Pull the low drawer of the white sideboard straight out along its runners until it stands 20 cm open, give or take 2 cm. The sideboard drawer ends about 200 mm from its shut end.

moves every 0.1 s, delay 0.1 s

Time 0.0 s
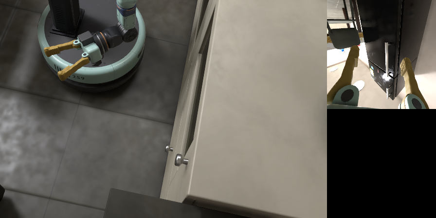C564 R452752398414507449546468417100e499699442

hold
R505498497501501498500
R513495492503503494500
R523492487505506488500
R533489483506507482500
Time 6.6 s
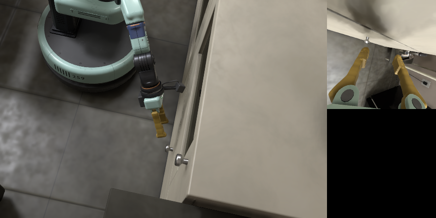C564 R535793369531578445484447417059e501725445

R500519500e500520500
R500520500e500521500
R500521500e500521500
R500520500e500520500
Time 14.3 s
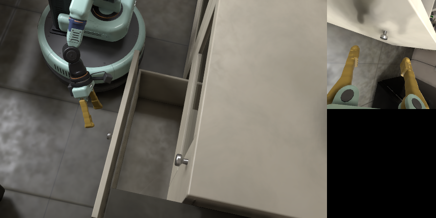C564 R480812385530577444484447417099e474735456

done
